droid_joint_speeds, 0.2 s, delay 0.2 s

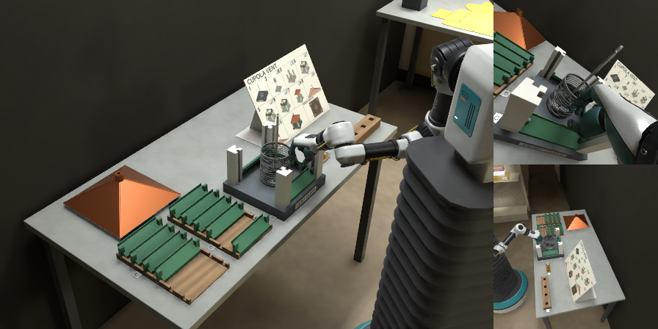R joints -16 17 112 -29 -74 69, 344 -409 144, 12 -17 -98, 52 -83 21, 14, tips 15 32 124, 24 61 126, 6 62 126, -10 40 66, -22 39 60. Torso joints 458. Base. Camera 859 1026 1222, -19 -79 -58, -97 23 1

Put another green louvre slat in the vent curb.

[0.60, 0.12, -0.05, 0.69, -0.49, -0.35, 0.85, 0.000, 0.000, 0.000, 0.000, 0.000, 0.000, 0.000, 0.000, 0.000, 0.000, 0.000, 0.000, 0.000, 0.000, 0.000, 0.000, 0.000, 0.000, 0.00]
